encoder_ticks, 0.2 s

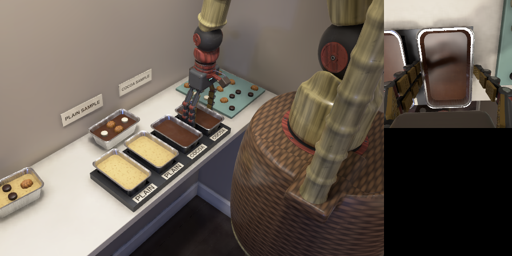R joints 17 22 51 95 1 11 -17, 451 -125 54, 1 0 -100, 0 -100 0, 97. Torso joints 426. Base. Camera -101 669 796, 45 -62 -64, -77 -63 7
2238,2295,2632,3134,2057,2172,1852,97,426,0,0,2048

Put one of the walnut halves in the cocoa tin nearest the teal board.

2246,2254,2615,3160,2055,2206,1846,97,426,0,0,2048
